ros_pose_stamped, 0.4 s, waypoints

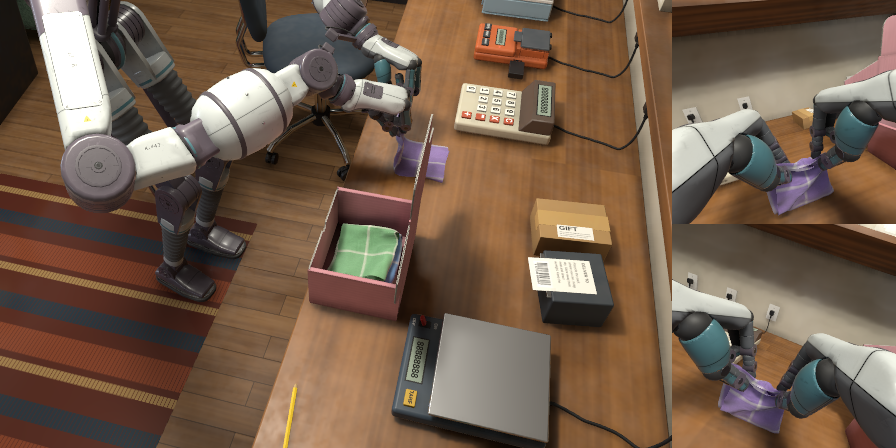R 686 -11 868, 23 30 -93, 94 18 29, 0, tips 21 47 154, 26 66 156, 9 56 78. L 669 62 868, 35 -36 -87, -94 -19 -30, 0, tips 20 -48 154, 25 -67 156, 9 -56 79. Base. Camera 1004 -1024 1743, -28 60 -75, 91 42 0
right_pose: {position: {x: 0.6862, y: -0.0111, z: 0.8677}, orientation: {x: -0.610, y: -0.769, z: -0.192, w: 0.004}}
right_gripper: {position: 0.0000}
right_thumb: {thumb_x: 0.0210, thumb_y: 0.0470, thumb_z: 0.1535}
right_index: {index_x: 0.0262, index_y: 0.0662, index_z: 0.1556}
right_middle: {middle_x: 0.0086, middle_y: 0.0559, middle_z: 0.0784}
left_pose: {position: {x: 0.6692, y: 0.0622, z: 0.8684}, orientation: {x: 0.726, y: -0.637, z: 0.258, w: 0.022}}
left_gripper: {position: 0.0000}
left_thumb: {thumb_x: 0.0197, thumb_y: -0.0484, thumb_z: 0.1539}
left_index: {index_x: 0.0246, index_y: -0.0670, index_z: 0.1557}
left_middle: {middle_x: 0.0088, middle_y: -0.0559, middle_z: 0.0786}
base: {forward: 0.0000, left: 0.0000, turn_left: 0.000}

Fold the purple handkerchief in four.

right_pose: {position: {x: 0.7218, y: -0.0070, z: 0.8566}, orientation: {x: -0.624, y: -0.769, z: -0.127, w: 0.058}}
right_thumb: {thumb_x: 0.0235, thumb_y: 0.0648, thumb_z: 0.1476}
right_index: {index_x: 0.0285, index_y: 0.0476, index_z: 0.1486}
right_middle: {middle_x: 0.0086, middle_y: 0.0563, middle_z: 0.0781}
left_pose: {position: {x: 0.7040, y: 0.0677, z: 0.8571}, orientation: {x: 0.744, y: -0.629, z: 0.209, w: 0.086}}
left_gripper: {position: 0.0003}
left_thumb: {thumb_x: 0.0231, thumb_y: -0.0687, thumb_z: 0.1473}
left_index: {index_x: 0.0282, index_y: -0.0461, index_z: 0.1477}
left_middle: {middle_x: 0.0089, middle_y: -0.0551, middle_z: 0.0793}
base: {forward: 0.0000, left: -0.0001, turn_left: 0.000}
